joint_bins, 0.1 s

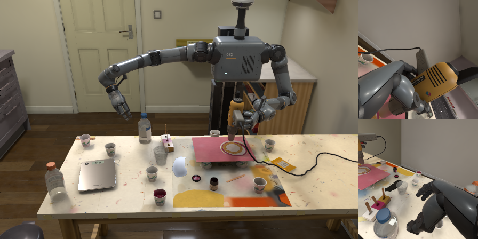R joints -31 76 35 74 120 -78 -35, 352 -643 974, -5 43 -90, 99 12 0, 70, tips 17 3 123, 27 90 124, 6 90 125, -13 40 66. L joints 11 24 -42 115 45 -16 77, 511 -105 1015, -7 -100 7, -99 7 9, 68, tips 16 -3 124, 28 -99 126, 6 -76 125, -14 -42 57. Torso joints 677. Base. Camera 1731 -465 1683, -88 6 -48, 6 100 1

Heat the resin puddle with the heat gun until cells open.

128 128 128 128 128 128 128 185 128 128 128 128 128 128 128 128 128 128 128 128 126 126 128 129 125 127 128 141 128 128 128 128 128 128 128 128 128 128 128 128 128 128 128 128
